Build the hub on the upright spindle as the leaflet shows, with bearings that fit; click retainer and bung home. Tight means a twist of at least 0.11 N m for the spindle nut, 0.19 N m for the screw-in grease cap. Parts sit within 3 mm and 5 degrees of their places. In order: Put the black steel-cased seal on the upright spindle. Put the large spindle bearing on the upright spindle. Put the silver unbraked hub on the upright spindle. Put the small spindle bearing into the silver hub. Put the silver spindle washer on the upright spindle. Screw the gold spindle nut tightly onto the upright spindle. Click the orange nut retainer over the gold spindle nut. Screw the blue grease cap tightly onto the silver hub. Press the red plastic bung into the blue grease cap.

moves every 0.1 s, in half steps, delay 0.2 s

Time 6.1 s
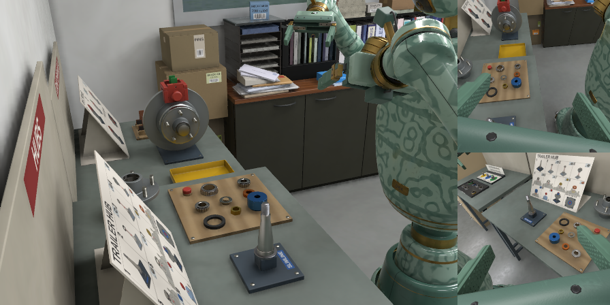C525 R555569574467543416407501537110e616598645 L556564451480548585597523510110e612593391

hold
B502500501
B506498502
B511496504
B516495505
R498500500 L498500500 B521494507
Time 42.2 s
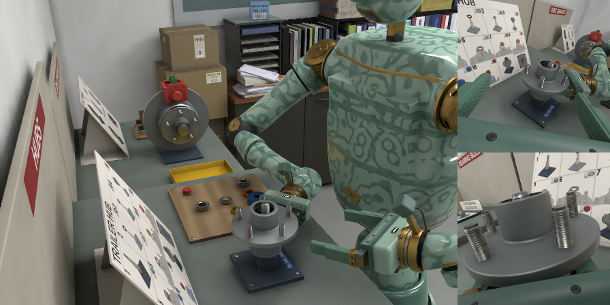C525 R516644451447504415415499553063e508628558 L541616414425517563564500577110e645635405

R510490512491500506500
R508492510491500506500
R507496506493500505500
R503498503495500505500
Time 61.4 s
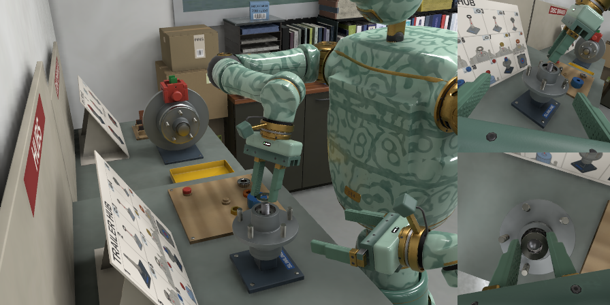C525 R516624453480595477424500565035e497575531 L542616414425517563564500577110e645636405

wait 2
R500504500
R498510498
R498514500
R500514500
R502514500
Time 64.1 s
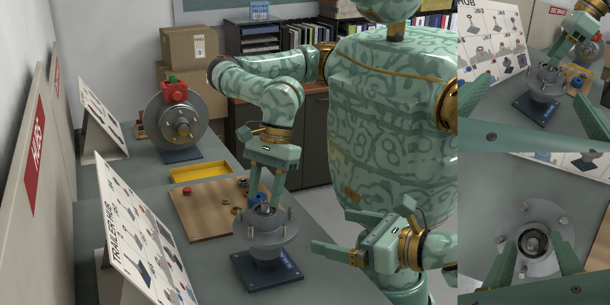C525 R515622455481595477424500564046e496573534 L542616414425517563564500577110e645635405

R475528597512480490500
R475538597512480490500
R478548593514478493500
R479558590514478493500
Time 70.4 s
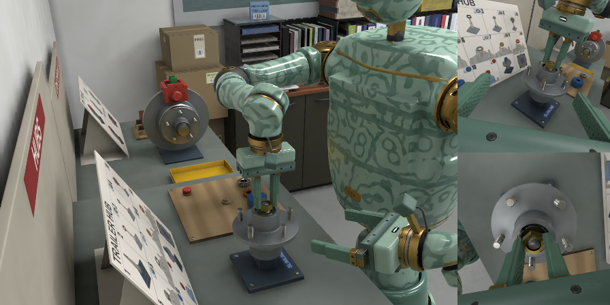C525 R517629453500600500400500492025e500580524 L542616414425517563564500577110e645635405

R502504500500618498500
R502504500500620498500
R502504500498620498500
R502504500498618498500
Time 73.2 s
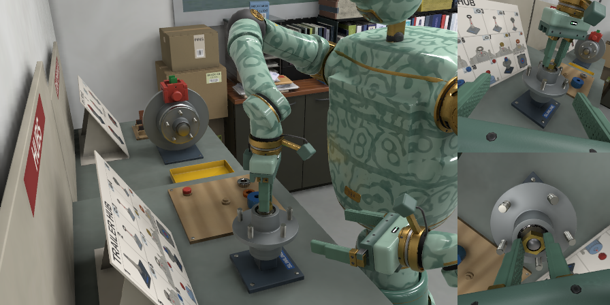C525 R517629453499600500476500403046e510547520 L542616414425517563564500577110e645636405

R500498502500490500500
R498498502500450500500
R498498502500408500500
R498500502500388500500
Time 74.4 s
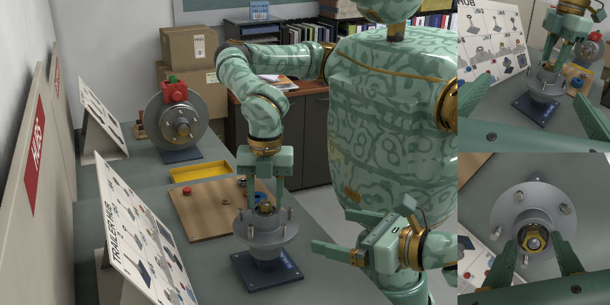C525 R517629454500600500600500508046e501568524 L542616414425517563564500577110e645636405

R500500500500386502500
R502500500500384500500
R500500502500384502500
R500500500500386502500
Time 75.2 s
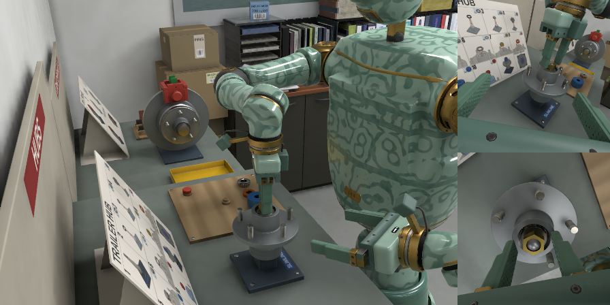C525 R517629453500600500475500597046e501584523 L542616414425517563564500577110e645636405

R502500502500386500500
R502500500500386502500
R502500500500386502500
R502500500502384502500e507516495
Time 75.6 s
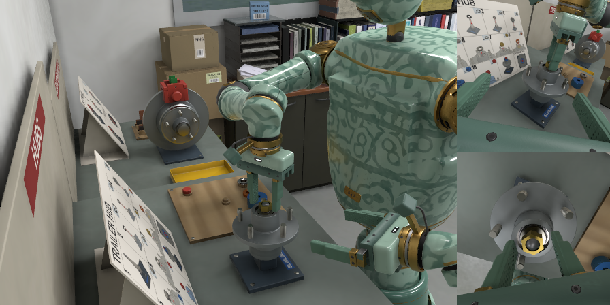C525 R517629453500600499405500533046e503593522 L542616414425517563564500577110e645636405

R500500500502394502460e500500498
R500500500500434500460
R500498502500478500472
hold
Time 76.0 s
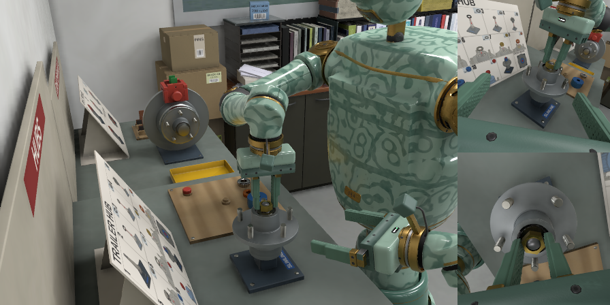C525 R517629453500600500404500472025e504595521 L542616414425517563564500577110e645636405

R500498502500510500500
R500498502500550500500
R500498500500592500500
R500498500500612500500
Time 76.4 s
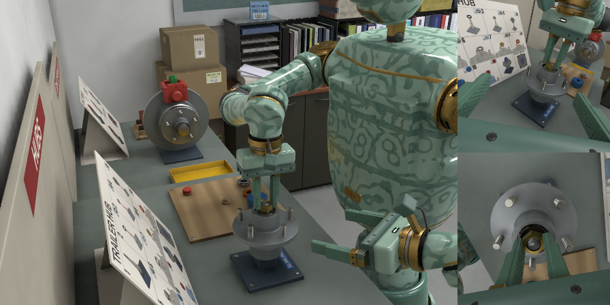C525 R517629453500600500401500486025e503594522 L542616414425517563564500577110e645636405

R500498502498616500500
R500498502498618498500
R500498502500616498500
R500498500500616498500e498464502
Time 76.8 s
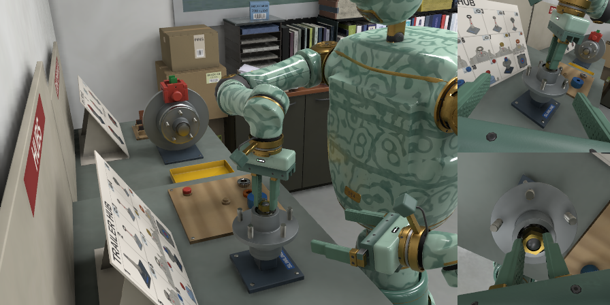C525 R517629453500600500432500573025e500585524 L542616414425517563564500577110e645636405

R500498500500618498500
R500498500498616498500
R500498502498614498500
R500498502498616498500
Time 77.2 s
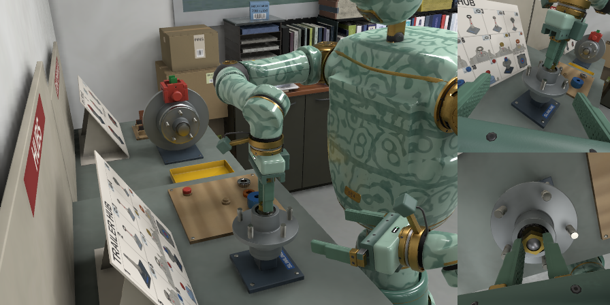C525 R517629453500600500512500599025e500576524 L542616414425517563564500577110e645636405

R500498502498616500500
R500498500500616500500
R500498500500614498500
R500498500498614500500
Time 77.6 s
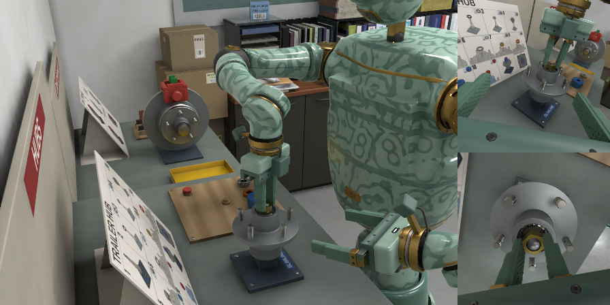C525 R517629453500600500578500562025e501567524 L542616414425517563564500577110e645636405

R500498502498616500500
R500498502498616498500
R502498502498616500500
R502498500500614500500
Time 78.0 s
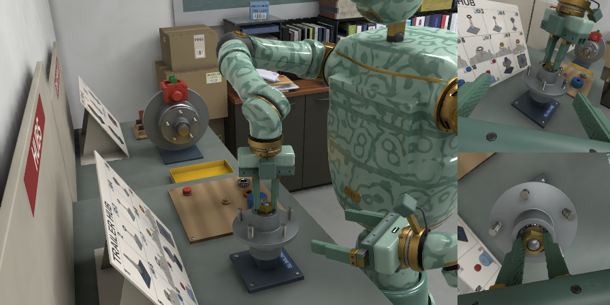C525 R517629453500600500598500480025e504558523 L542616414425517563564500577110e645636405

R502498500500616498500
R502498500498614498500
R502498500498614498500e518472492
R502498500498616498500e509486498
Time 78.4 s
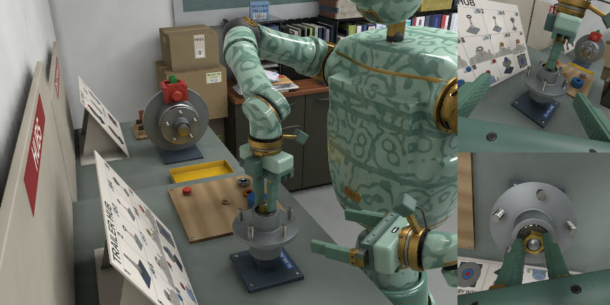C525 R516629454499600500539500408025e508550521 L542616414425517563564500577110e645636405

R502498500498608500500
R502498500498566500500e507490497
R502498500498524500500
hold
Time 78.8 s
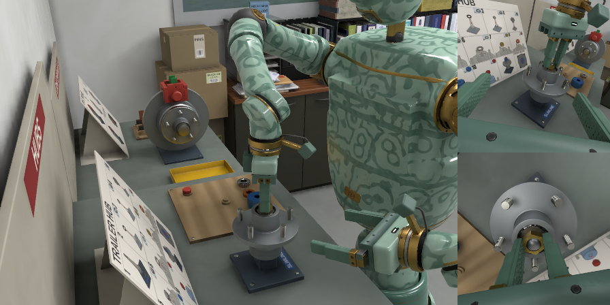C525 R516629454499600500479500402025e511546520 L542616414425517563564500577110e645636405

hold
R502498500498498500521
hold
hold
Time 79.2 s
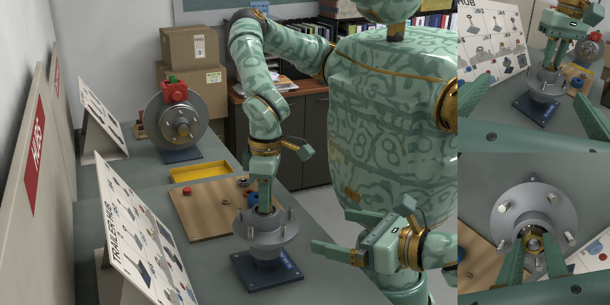C525 R517629454500600500477500403046e511546520 L542616414425517563564500577110e645636405

hold
R500500500500492500500
R500500500500452500500
R500500502500408500500
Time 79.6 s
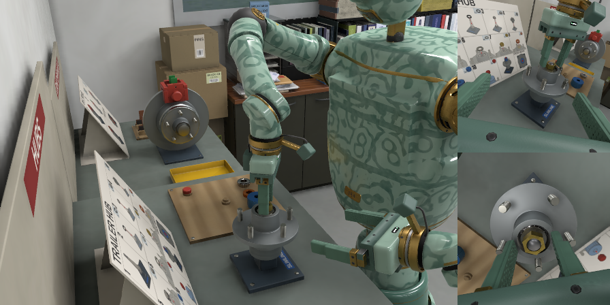C525 R517629453500600500479500402046e511547521 L542616414425517563564500577110e645636405

R498500502500390500500
R498500502500386502500
R500500500500384502500
R502500500502384502500
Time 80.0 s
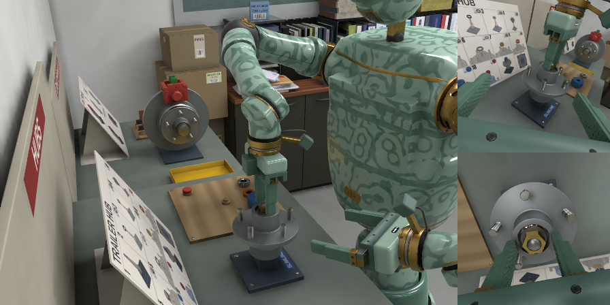C525 R516629454500600499553499415046e505555523 L542616414425517563564500577110e645636405

R500500500502386502500
R500500500500386502500
R502500502500386500500
R502498502502384500500
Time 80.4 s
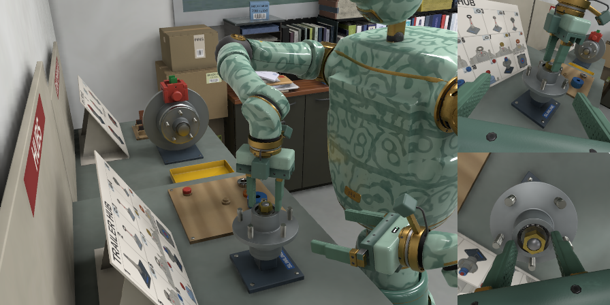C525 R516629453500600500599500486046e502565524 L542616414425517563564500577110e645636405

R500498500502384502500
R500500500500386502500
R500500500500386502500
R500500500500384502500
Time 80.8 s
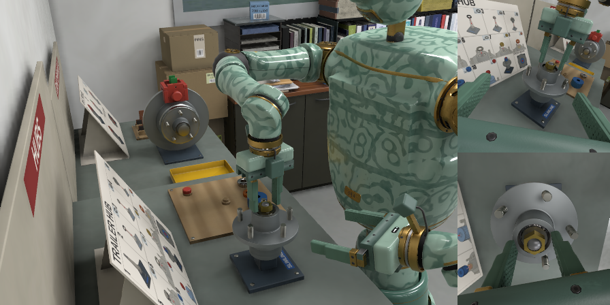C525 R517629453500600500567500575046e500574524 L542616414425517563564500577110e645636405

R502500500502384502500
R502500500502386502500
R500500502500386500500
R500500502500386500500
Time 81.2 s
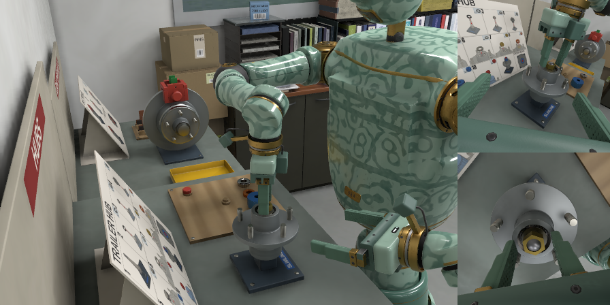C525 R517629453500600500496500600046e500582524 L542616414425517563564500577110e645636405

R502500500500386502500
R502498500500386502500
R502498500502384502500e512542492
R502500502502384502500
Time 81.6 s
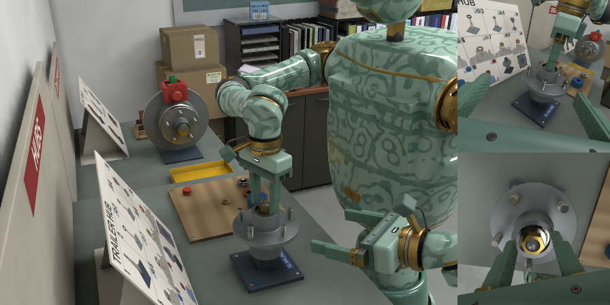C525 R517629453500600500421500562046e502590523 L542616414425517563564500577110e645636405

R500502500500386500500e509526496
R500500500500394500460e502504498
R500498500500432502460
R500500502500476502472
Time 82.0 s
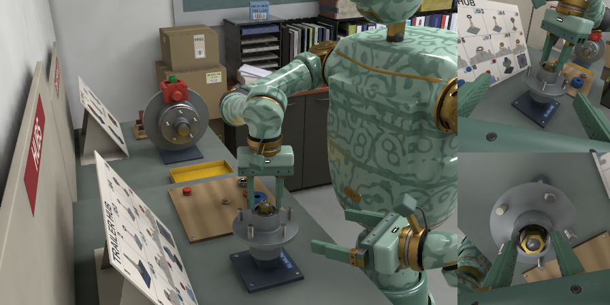C525 R517629453500600500403500475025e503595522 L542616414425517563564500577110e645636405

hold
R500500502500508500500
R500500502500548500500
R500500502500592500500
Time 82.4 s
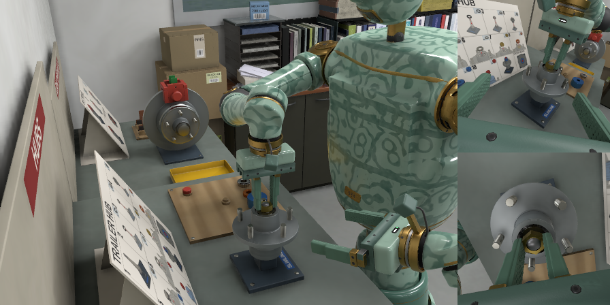C525 R517629453500600500404500473025e503595522 L542616414425517563564500577110e645636405

R500500502500614500500
R500500502500618500500
R500500502500616498500
R500500502500618498500
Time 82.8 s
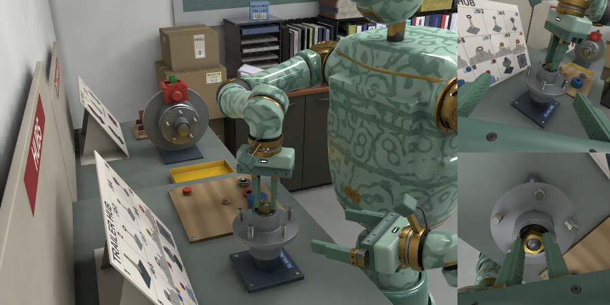C525 R517629453500600500412500547025e501587523 L542616414425517563564500577110e645636405

R498500502500618498500
R498500502500618498500
R498500502500616500500e500466502
R500500502498618500500
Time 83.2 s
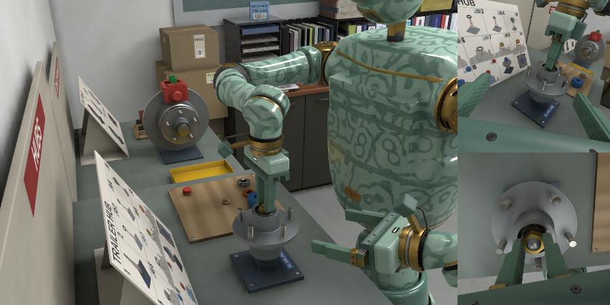C525 R517629453500600500479500598025e500578524 L542616414425517563564500577110e645636405

R500500502498618498500
R500500502498618498500
R500500502500616500500
R500500502500618500500
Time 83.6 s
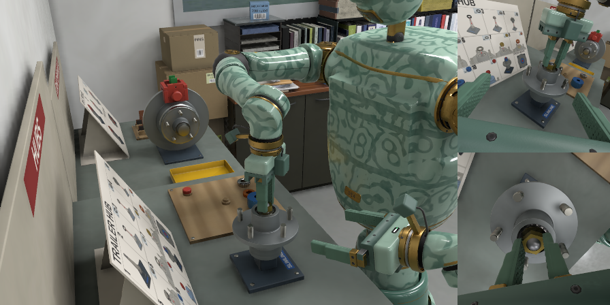C525 R517630453500600500562500579025e501570524 L542616414425517563564500577110e645636405

R500500502498618500500
R500500502498618500500
R500500502500616498500
R500500502500616498500
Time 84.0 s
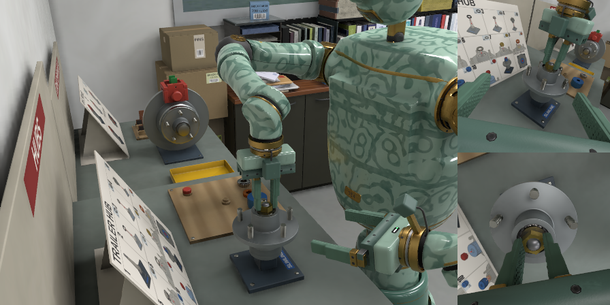C525 R517630453500600500600500492025e503561524 L542616414425517563564500577110e645636405

R500500502498616500500
R500500500498616500500
R500500500498616498500e527456489
R500500500498618498500e520468494
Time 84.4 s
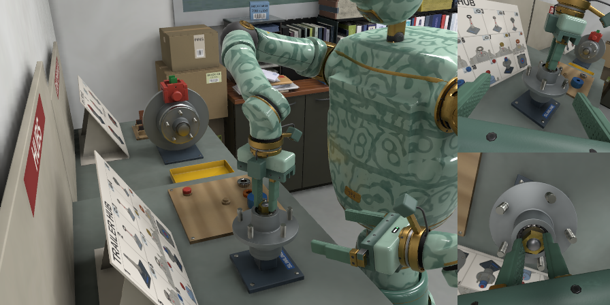C525 R516630454499600500567500426025e507552522 L542616414425517563564500577110e645636405

R500500500498618498500e507490495
R500500500498606500500
R500500500498566500500
R500500500498524500500
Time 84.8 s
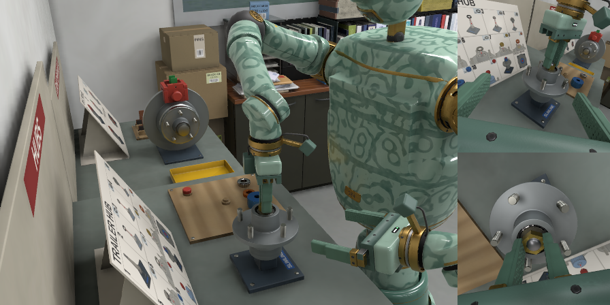C525 R516630454499600500487500401025e511547520 L542616414425517563564500577110e645636405

hold
hold
R500500500498500500521
hold
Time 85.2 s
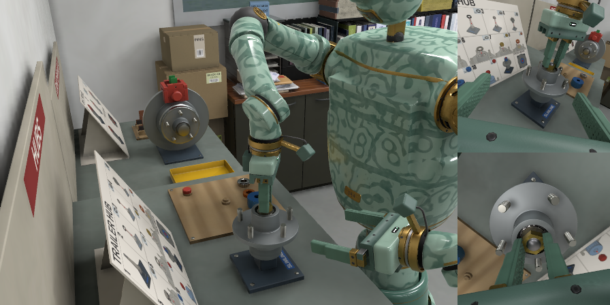C525 R516630454500600500477500403026e512546520 L542616414425517563564500577110e645636405

hold
hold
R502500500500492500500
R502498500500452500500
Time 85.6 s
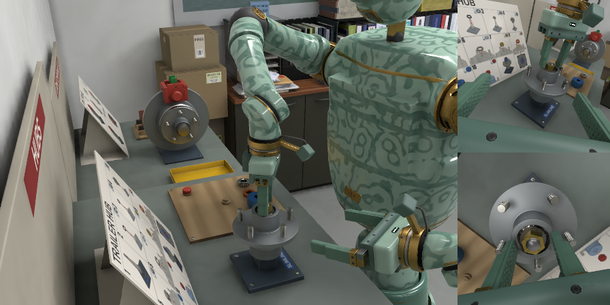C525 R516630454500600500477500403046e511546520 L542616414425517563564500577110e645636405

R500498502500408500500
R500500502500388502500
R500500502502384502500
R500498500502384502500
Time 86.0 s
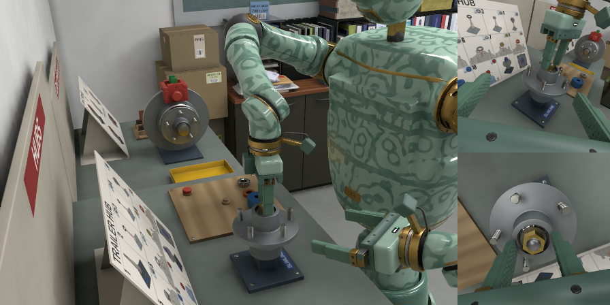C525 R516630454500600499533499406046e507552522 L542616414425517563564500577110e645636405

R500500500500384500500
R500500500500386500500
R500500500500388502500
R502500500502386502500
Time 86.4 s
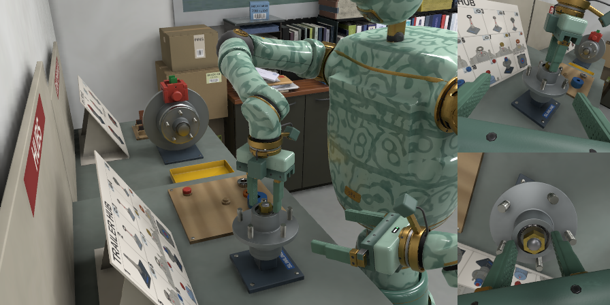C525 R516630453500600500597500475046e502562524 L542616414425517563564500577110e645636405

R502500500502384502500
R502500500500384502500
R500500502500384500500
R500500502502386502500
